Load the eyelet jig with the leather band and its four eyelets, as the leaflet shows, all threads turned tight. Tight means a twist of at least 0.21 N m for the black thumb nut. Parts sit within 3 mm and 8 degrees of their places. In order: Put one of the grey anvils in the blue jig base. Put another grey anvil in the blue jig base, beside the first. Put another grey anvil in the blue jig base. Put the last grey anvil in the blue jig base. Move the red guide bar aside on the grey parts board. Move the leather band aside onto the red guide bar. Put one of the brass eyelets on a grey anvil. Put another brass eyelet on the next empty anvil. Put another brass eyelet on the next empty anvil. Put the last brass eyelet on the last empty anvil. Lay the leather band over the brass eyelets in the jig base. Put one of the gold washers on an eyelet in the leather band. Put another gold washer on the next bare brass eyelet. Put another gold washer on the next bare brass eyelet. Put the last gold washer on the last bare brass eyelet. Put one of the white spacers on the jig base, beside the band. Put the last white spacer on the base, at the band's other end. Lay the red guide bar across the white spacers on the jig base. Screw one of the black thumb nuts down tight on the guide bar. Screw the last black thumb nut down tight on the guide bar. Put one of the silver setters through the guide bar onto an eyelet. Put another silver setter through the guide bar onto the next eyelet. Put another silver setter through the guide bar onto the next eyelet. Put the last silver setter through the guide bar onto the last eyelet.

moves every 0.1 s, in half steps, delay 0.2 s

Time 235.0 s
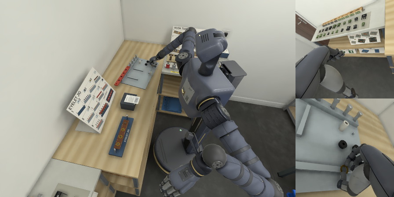C549 R521742574500600500428500569008t518530607i518563608m507543569r490542561l479540555e589636538 L531668284500600500591500542096t515512623i521394624m504394625r487393622l472396602e618663274

R495452489
R491442482500498500500
R481438463500496500500
R470440441500492500500
R460452423500486500500
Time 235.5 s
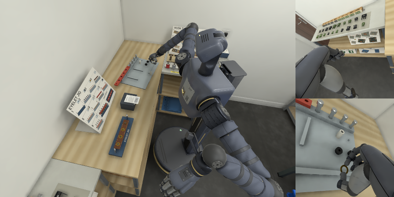C549 R518728568500600500427500568008t518530607i518563608m507543569r490542561l479540555e590625535 L531668284500600500591500542096t515512623i521394624m504394625r487393622l472396602e618663274

R454466411498482499500
R452480403497480501500
R452492400499480502500
R453496398500482500500
R454498397500482500500
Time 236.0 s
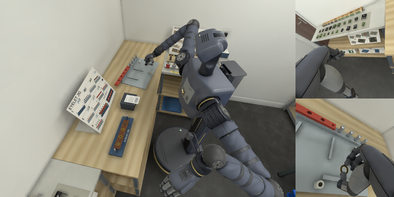C549 R507721545500600500417500556008t518530607i518563608m507543569r490542561l479540555e589622535 L531668284500600500591500542096t515512623i521394624m504394625r487393622l472396602e618663274

R456500398500480500500
R456502398500480500500
R458502397498480499500e453544519
R459500396497480501500e446546516
R461500394499480502500
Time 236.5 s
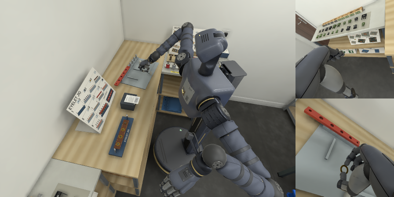C549 R494721515500600500408500539008t518530607i518563608m507543569r490542561l479540555e579630540 L531668284500600500591500542096t515512623i521394624m504394625r487393622l472396602e618663274

R462500395500480500500
R463500393500480500500
R463500393500480500500
R466500393500480500500
R468500394500480500500
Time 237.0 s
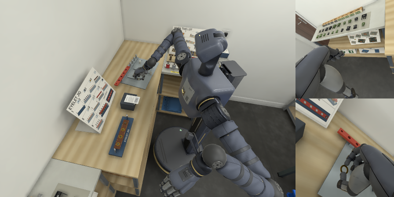C549 R484721486500600500402500521008t518530607i518563608m507543569r490542561l479540555e558644542 L531668284500600500591500542096t515512623i521394624m504394625r487393622l472396602e618663274

R469500392500480500500
R469500392500482500500
R472500392500482500500
R472500392499480502500e404544445
R474500391499480502500
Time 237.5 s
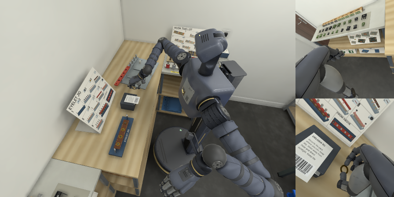C549 R477721460500600500400500506009t518530607i518563608m507543569r490542561l479540555e531660533 L531668284500600500591500542096t515512623i521394624m504394625r487393622l472396602e618663274

R474500391500480500500
R476500390498480499500
R478500389500480500500
R480500390500482500500e430524417
R482502391499482502500e439518415
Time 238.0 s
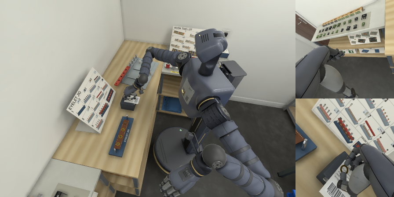C549 R470721431500600500401500487009t518529607i518563608m507543569r490542561l479540555e509670514 L531668284500600500591500542096t515512623i521394624m504394625r487393622l472396602e618663274

R483504392499482502500e447518414
R485508396500484500500e455518412
R487514409500490500500e465518419
R489520423499494502500e476518431
R493526442
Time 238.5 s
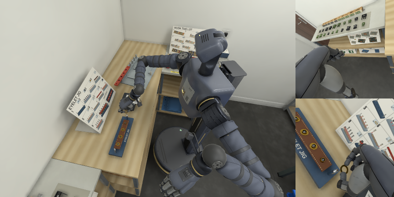C549 R465723403500600501404501473009t518529607i518563608m507543569r490542561l479540555e495675491 L531668284500600500591500542096t515512623i521394624m504394625r487393622l472396602e618663274

R496530463
R498526482
R500512493
hold
hold
